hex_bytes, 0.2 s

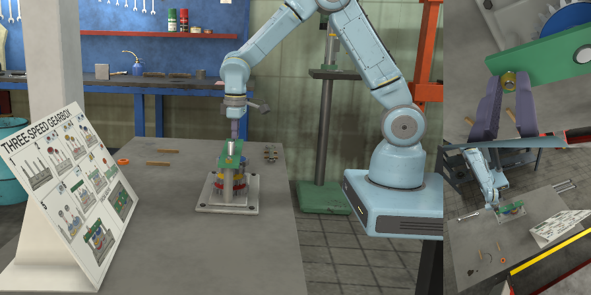R 46 302 1259, 1 100 0, -22 0 -98, 16. Base. Camera 448, 1 26 96, 100 -2 0

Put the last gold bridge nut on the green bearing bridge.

7D47F18018137E8DA0E0E800800800
